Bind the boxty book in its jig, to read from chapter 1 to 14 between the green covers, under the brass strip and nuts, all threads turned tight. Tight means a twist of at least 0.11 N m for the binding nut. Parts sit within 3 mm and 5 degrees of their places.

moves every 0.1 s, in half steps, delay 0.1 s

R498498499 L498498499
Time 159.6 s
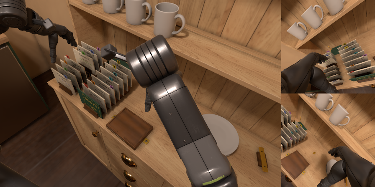C549 R513595335500600500542500591096t515488623i521606624m504606625r487607622l472604602e537588255 L428603392500600500458500409096t515512623i521394624m504394625r487393622l472396602e347590367

R498500499 L498500499
Re502496497 Le497496501
Re502490492 Le494490499
Re501484489 Le492484498
Re504482489 L497502498e490484497
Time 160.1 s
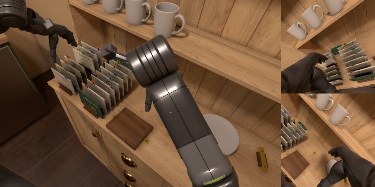C549 R513595335500600500542500591096t515488623i521606624m504606625r487607622l472604602e537586254 L428603393500600500458500409096t515512623i521394624m504394625r487393622l472396602e346588367

R498500499e504478489 Le490480497
Re503476486 Le490478497
Re503474486 Le490476497
Re503474486 Le490474497
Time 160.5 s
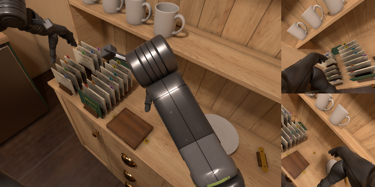C549 R513595335500600500542500591096t515488623i521606624m504606625r487607622l472604602e537581251 L428604393500600500458500409096t515512623i521394624m504394625r487393622l472396602e344583366

Re503472486 Le490474497
Re502476488 Le492476498
R497496498e503478490 L498498499e492480498
Re502482492 L499498497e494484499
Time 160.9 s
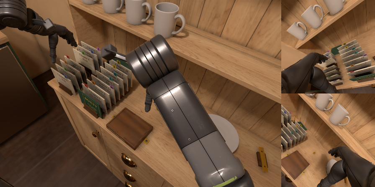C549 R513595335500600500542500591096t515488623i521606624m504606625r487607622l472604602e538576248 L428604392500600500458500409096t515512623i521394624m504394625r487393622l472396602e342578365

Re501486494 L499494497e497486498
R499498497 Le498492499
hold
hold
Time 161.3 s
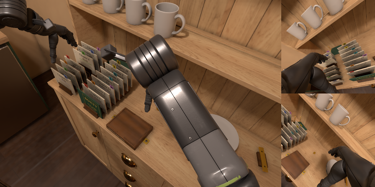C549 R513595335500600500542500591096t515488623i521606624m504606625r487607622l472604602e538574247 L428603392500600500458499409096t515512623i521394624m504394625r487393622l472396602e342576365

hold
hold
hold
Li499500500m500508500r500503501
Li497500500m500530494r500525500l501510505
